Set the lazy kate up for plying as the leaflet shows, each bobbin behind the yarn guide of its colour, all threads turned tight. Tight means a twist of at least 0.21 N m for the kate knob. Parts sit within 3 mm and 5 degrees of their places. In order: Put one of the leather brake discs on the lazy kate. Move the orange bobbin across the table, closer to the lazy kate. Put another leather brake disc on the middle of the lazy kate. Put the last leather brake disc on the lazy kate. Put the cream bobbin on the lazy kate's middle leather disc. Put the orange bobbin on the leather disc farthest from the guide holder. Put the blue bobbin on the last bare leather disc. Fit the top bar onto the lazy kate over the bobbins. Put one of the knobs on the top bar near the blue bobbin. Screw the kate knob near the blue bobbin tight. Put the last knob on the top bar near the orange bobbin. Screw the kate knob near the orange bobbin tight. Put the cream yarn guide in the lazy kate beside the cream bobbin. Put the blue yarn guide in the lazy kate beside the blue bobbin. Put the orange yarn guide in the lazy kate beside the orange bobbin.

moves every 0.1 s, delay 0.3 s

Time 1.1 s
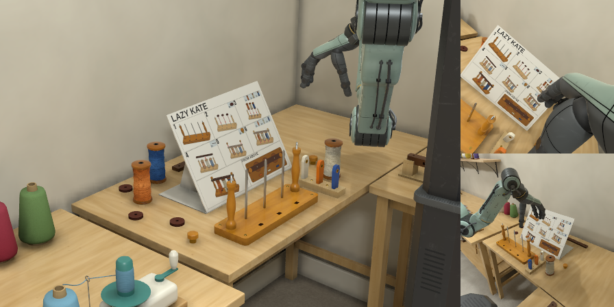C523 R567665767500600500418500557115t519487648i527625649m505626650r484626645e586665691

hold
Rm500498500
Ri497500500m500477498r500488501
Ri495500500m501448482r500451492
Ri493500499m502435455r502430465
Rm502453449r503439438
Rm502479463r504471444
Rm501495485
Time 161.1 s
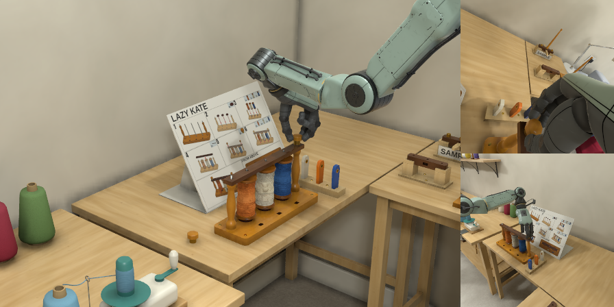C523 R548699760500600500592500538023t519533648i531576649m507575649r486552567e581640684

R500500499501460500500t500496500i500503500m500503500
R501500499501460501500t500497500i500503500m500503499
R501501500500462501500t500500499m500502500r500499501
R500500500500465500500t500501500i500502500m500503500r500498506
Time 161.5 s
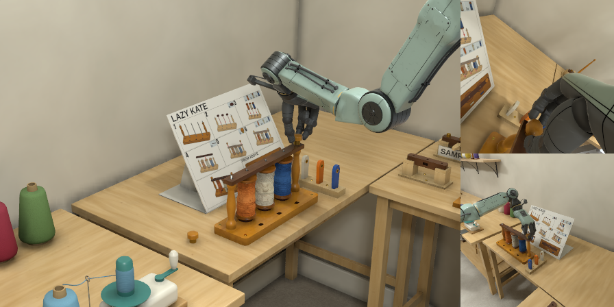C523 R547699761500600499562500578027t519531648i531577649m507577650r486552567e589648674

R500500500501468500500i500502501m501503501r500496508
R500501500500468501500t501501501r500497508
R501501500500469501500r500499506
R501500500500470501500t501500500i500501500r500500504
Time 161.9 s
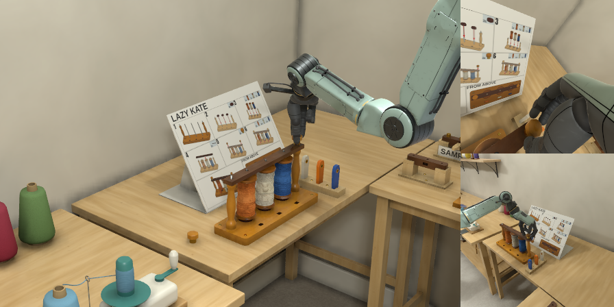C523 R547699761501600500510500599031t519530648i531580649m507580649r486550570e601654665

R500501500500471501500r500500503
R500501500500471500500r500500502
R501501500499470500500
R500500500499470501500
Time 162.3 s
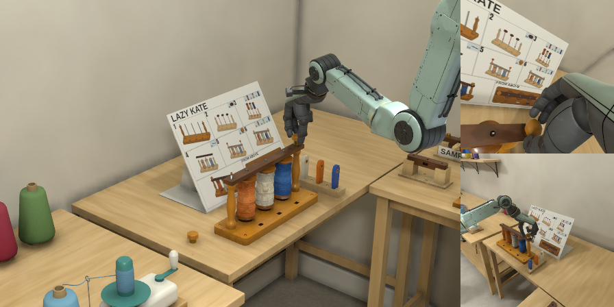C523 R547699761500600500464500593032t519530649i531582650m508582650r486548578e608656663

R500500500500470501500
R501500500500469500500
R501500500499468500500
R500500500499467500500
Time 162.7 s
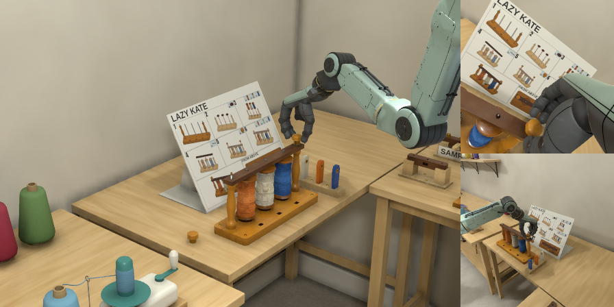C523 R547699760500600500427500568033t520530648i531582650m508582650r486548580e610655666

R500501501500466500500
R500500500499463500500
R500500500499461499500
R500500500499461499500
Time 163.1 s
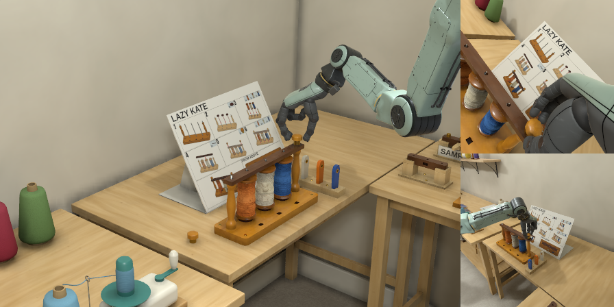C523 R547699760500600501403500525033t520530648i531582650m508582650r486548580e609652676

R500500500499461500500
R500499500499461500500
R500499500500463499500
R500499500500467499500
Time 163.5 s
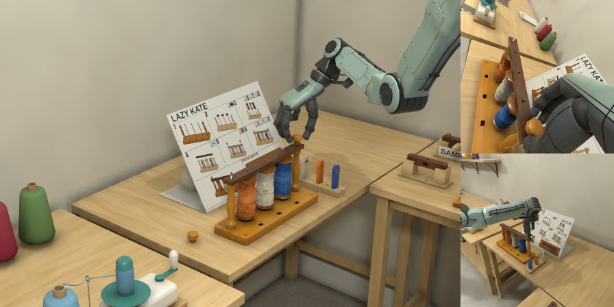C523 R547699760500600500406500467033t520530648i531582650m508582650r486548580e604643692

R500499499500469499500
R500499499500473499500
R500499500499485500500
hold
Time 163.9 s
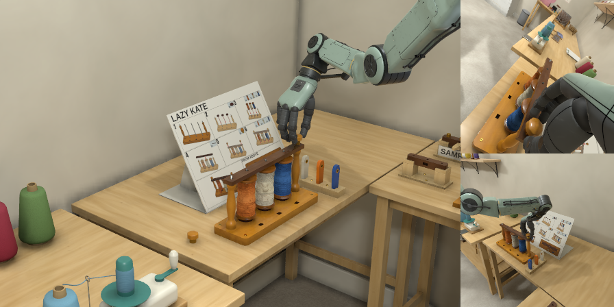C523 R548699761499600500436500423033t520530648i531582650m508582650r486548580e596630707

hold
Ri500499500m500499500
Rt500503500i500495500m500495500
Rt500504500i500494500
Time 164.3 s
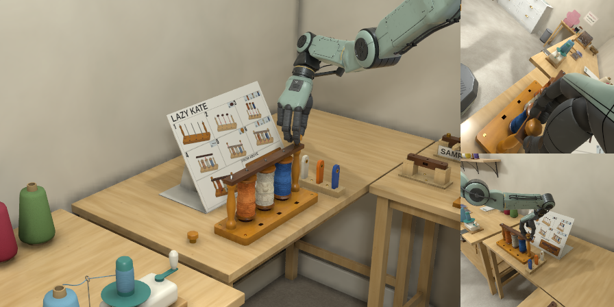C523 R547699761499600499452499412033t520530648i531582650m508582650r486548580e591621714

Rt500504500i500494500m500495500
Rt500504500i500494500m500495500
Ri500497500m500499500
R500500500t500504499i499497499m500497499
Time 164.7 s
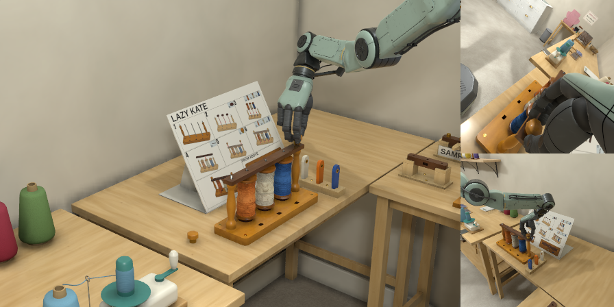C523 R547699760500600499452499412026t520533648i531577650m508577650r486548580e591621714

Rt501511497i499494498m499494497r500500497
Rt502518495i498491497m499491496r500500496
R500500500501509499500
R500500500501522499500t502518495i498490497m500491497r500500497
R500500500500529500500r500500497
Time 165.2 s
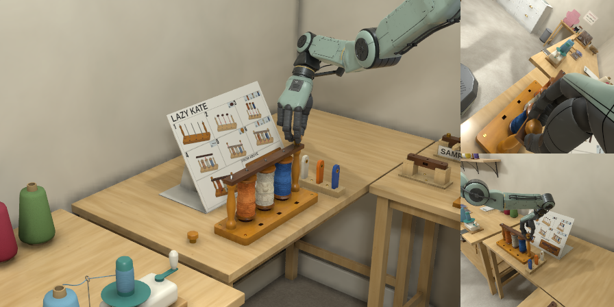C523 R547699760500600499452499412022t520534648i531575650m508576650r486548579e591621714

R500500500500531500500t501518495r500500497
R500501500501535500500r500501497
R500501500501539500500i499490497r500501497
R500501500500540501500
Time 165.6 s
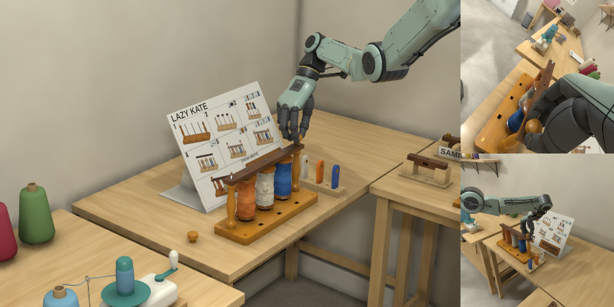C523 R547699760501600500430500429020t520535648i531575650m508575650r486548574e596630707

R500501500500539501500r500501497
R500501500501539500500
R500501500501538500500
R500501500500535500500r500501498
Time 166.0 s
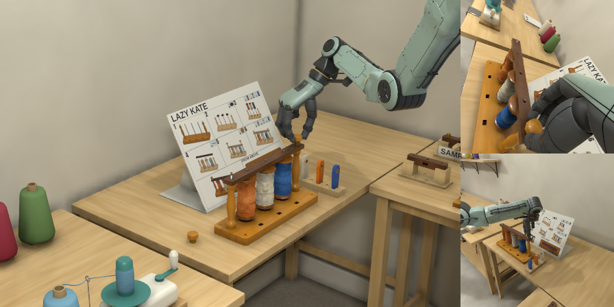C523 R547699760501600499403501478020t519535648i531574650m508574650r486549571e604644692

R500501500500533500500
R500501500501533500500
R500501500501532500500
R500501500500530500500
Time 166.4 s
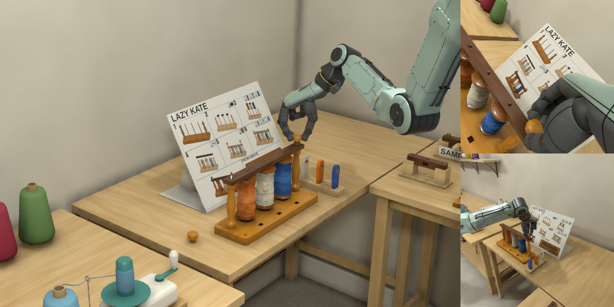C523 R547699760500600499406500534020t519535648i531574650m508575650r486550568e609652676

R500501500500529499500
R500501500500530499500
R500501500500530500500
R500501500500529500500
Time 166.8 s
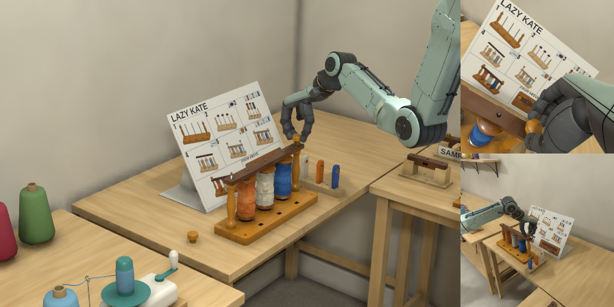C523 R547699760500600500433500574020t519535648i531574650m508575650r486551567e610655666

R500501500500529500500
R500501501500530500500
R500501501500532500500
R500501500500533499500
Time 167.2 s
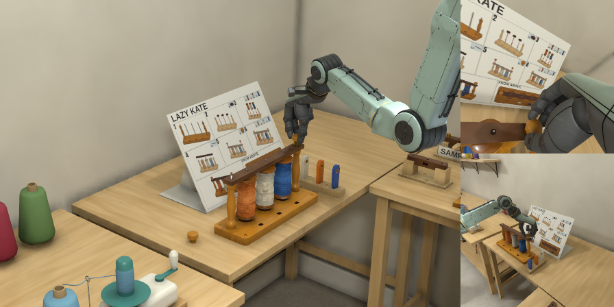C523 R547699760500600500472500596020t519535648i531574650m508575650r486551567e608656663

R500501500499533499500
R500501501499536500500
R500501500500539500500
R500501500500540500500t503519495r500501500
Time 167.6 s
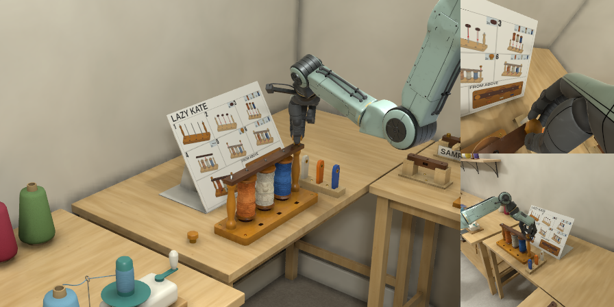C523 R547699760499600500519500598020t519535648i531574650m508574650r486551567e602654665

R500501501499540500500
R500501501499540500500
R500500500499533499500
R500500500499518499500
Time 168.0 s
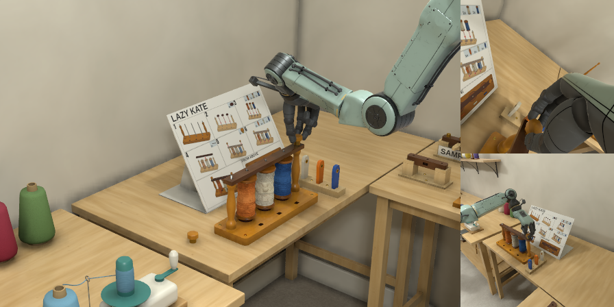C523 R547699760499600501570500572020t519535648i531574650m508574650r486551567e590648674

hold
hold
R501500500500498501500t503516495i498492497m500493497
R500501501500497501500t501507498i499496499m500497499
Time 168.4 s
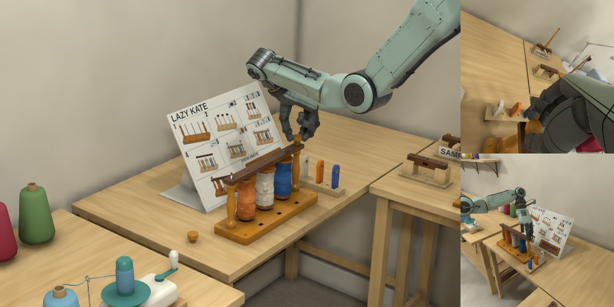C523 R547699760500600500594500533020t519535648i531574650m508574650r486552567e580639684

R500501501500496500500t499500500i500501500m500501500
R500500500500492500500t499500500
R500501500500479500500t499500500i500501500m500501500
R500501500500466500500t500499500i500501500m500501500
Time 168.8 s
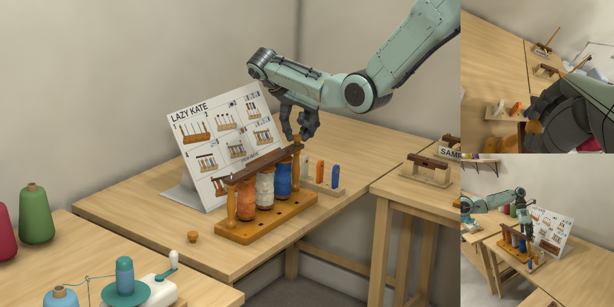C523 R547699760499600500594500535020t520535648i531574650m508574650r486552567e580640684

R500500499500460500500t500498500i500502500m500502500
R501499500500459500500t500495500i500506500m500507500r500499502
R501500500501460501500t500496500r500497507
R500501500501462501500t500498500m500504500r500497508
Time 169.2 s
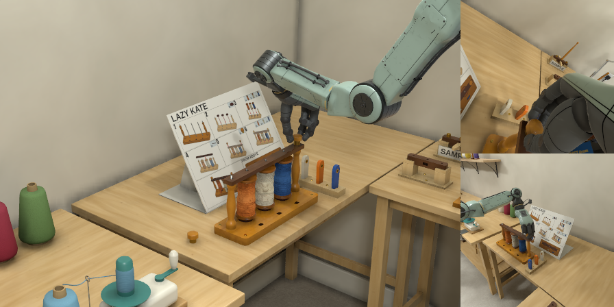C523 R547699761500600499579501561024t519533649i531576650m508576650r486552567e586645677

R499500500500465500500t500501500r500498508
R500500500500467501500r500499506
R500500500500468501500i499500500
R500500500501469501500r500500502
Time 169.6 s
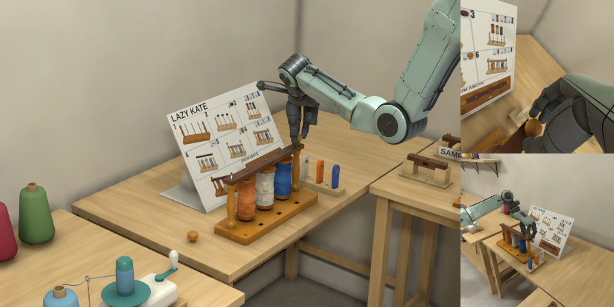C523 R548699760500600499530501595034t519529649i531582650m508583650r486549573e599653667

R500500500501470501500r500500501
R500500500500470501500
R500500500499470501500
R500500500500471500500
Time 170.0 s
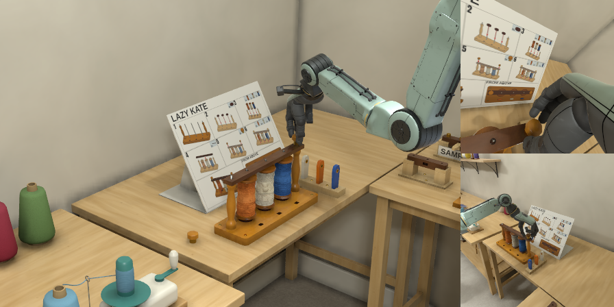C523 R548699760501600500481501598033t519530649i531582650m508583650r486548579e607656663

R500500500500471500500
R500500501499470501500
R500500501499469501500
R500500500500468500500
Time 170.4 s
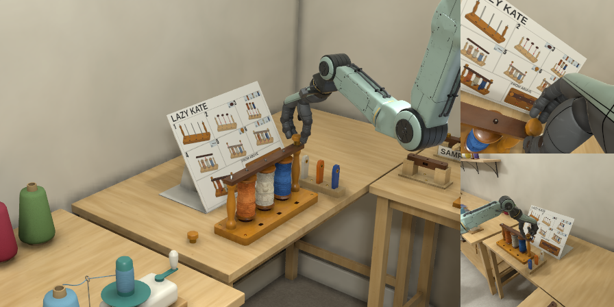C523 R548699760501600500440500580033t519530649i530582650m508583650r486548579e610656664

R500500500500467500500
R500500500499465500500
R500500500499463500500
R501500501500461500500
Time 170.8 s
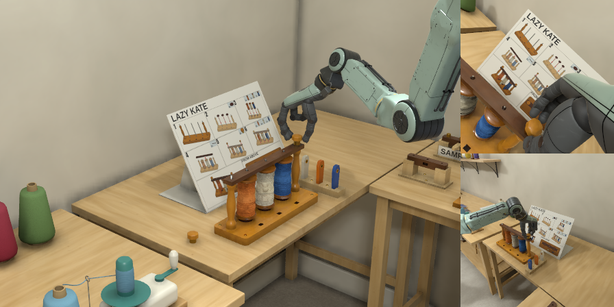C523 R547699760500600500410500544033t519530649i530582650m508583650r486548579e609653673

R501500501500461499500
R500500500499461499500
R499499499499461499500
R500499500499463500500
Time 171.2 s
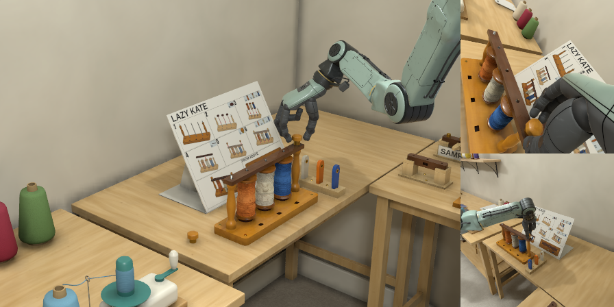C523 R547699761500600501401500489033t519530649i530582650m508583650r486548579e606646688

R500500500499466499500
R500500500500468499500
R500499499500474500500
R500498499500486500500
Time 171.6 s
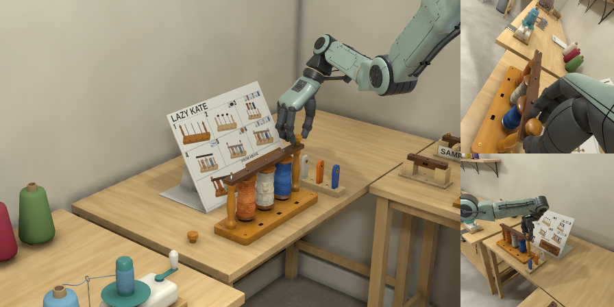C523 R547699761500600500423500436033t519530649i530582650m508583650r486548579e598633704

hold
hold
hold
Rt500503500i500496500m500497500
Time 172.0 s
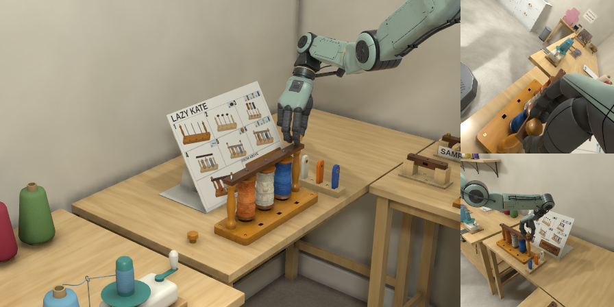C523 R547699761500600500452500412033t519530649i530582650m508583650r486548579e591622713

Rt500505500i500494500m500495500
Rt500505500i500494500m500495500
Rt500505500i500494500m500495500
Rt500499500i500499500m500495500
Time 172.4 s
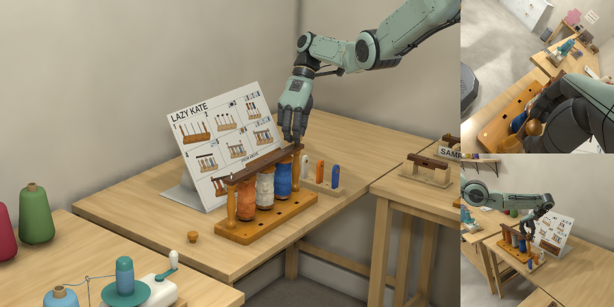C523 R548699760500600500452500412032t520530649i530581650m508582650r486548579e591622713

Rt500499500m500494500
Rt500507498i500495498m500497498
Rt501514497i499492498m500496498r500500497
R500501501500505500500t501516496i499492498m500495497r500500496
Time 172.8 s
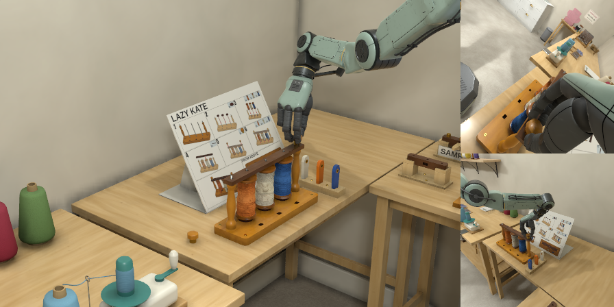C523 R548699760500600500452500412024t519533649i531576651m508576651r486548579e591622713

R500500501500518500500
R500500500500528500500t502515496i499492498m499494497r500500496
R500501500500532500500t502516495i498491497m499493497
R500501500500535500500t503518495i498490497m499492497r500500497
R500501500500539500500t503519495m500492497r500501497
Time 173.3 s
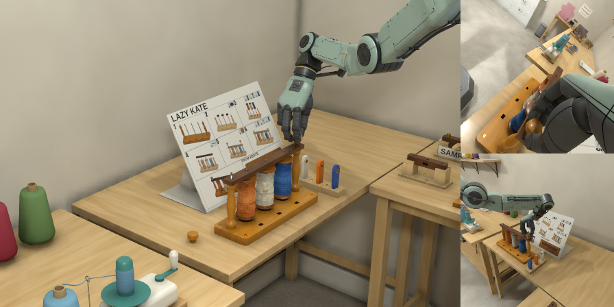C523 R547699760500600500442500419021t519535649i531575650m508576650r486548576e593626710

R500501500500541500500r500501497
R500501500501541500500r500501497
R500501500501540501500
R500501500501539501500i498489497r500501498
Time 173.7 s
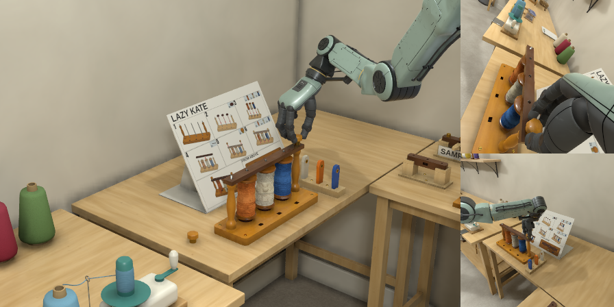C523 R548699760501600499409501459020t519536648i531574650m507575649r486548572e602640697

R500501501501537500500
R500501501500535500500
R500501501500534500500t503519494r500502499
R500501500501532500500
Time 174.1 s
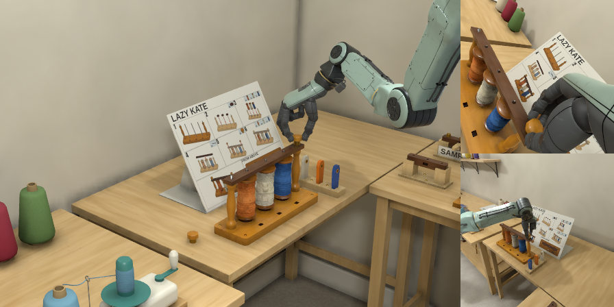C523 R548699760500600499402500519020t519536649i531575650m508575649r486550569e608650680

R500501500501530500500
R500501501501530499500
R500501501501530499500
R500501501500529500500
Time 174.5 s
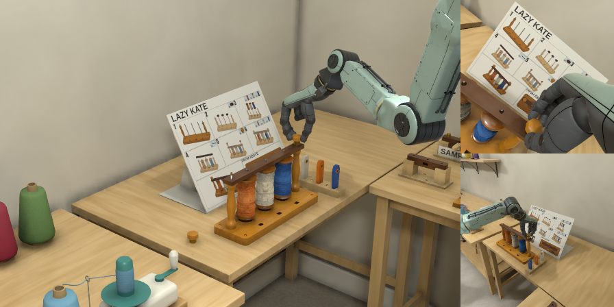C523 R548699760500600499424500565020t519536649i531574650m508575649r486552568e610655668

R500501501500529500500
R500501501500530499500
R500501501500530499500
R500501501500531500500
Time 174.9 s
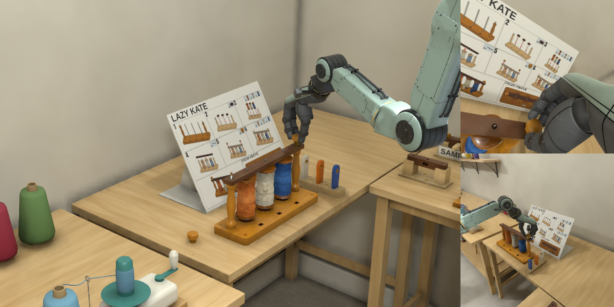C523 R547699760499600499460500592020t520536649i531574650m508575649r486552567e609656663

R500501501500533500500
R500501500500533499500
R500501501499535499500
R500501501499538500500
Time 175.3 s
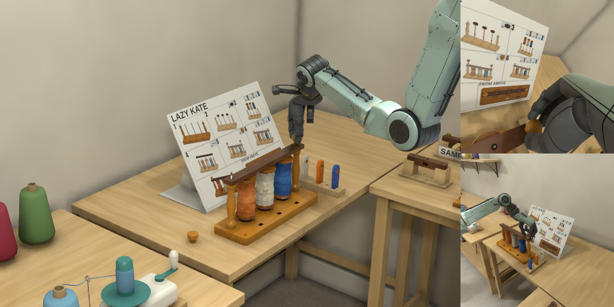C523 R547699760499600500505500600020t519535649i531574650m508575649r486552567e604655664

R500501501500540500500
R500501500499540499500
R500501501499540499500
R500501501499536500500
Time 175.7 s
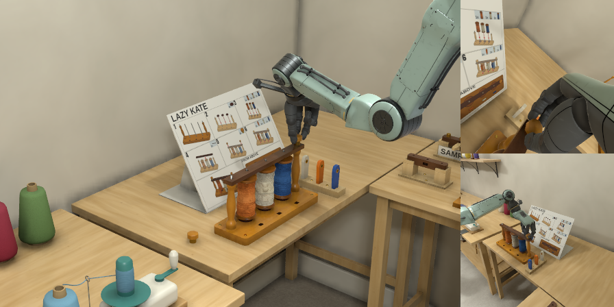C523 R547699760499600500556500583020t519535649i531574650m508575649r486552567e594650671

R501500500499520500500
R501500500499506500500
hold
hold
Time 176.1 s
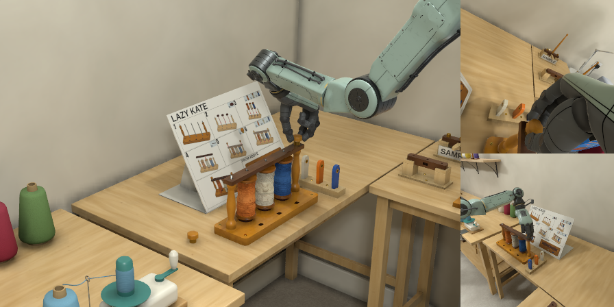C523 R547699761500600501592500538020t519535648i531574650m508575649r486552567e581641683

R501501500499499500500t502513497i499493498m500496499
R500501500499497500500t500503500i500498500m500499500
R500501500500495500500t500499500i500501500m500501500
R500501500500492500500
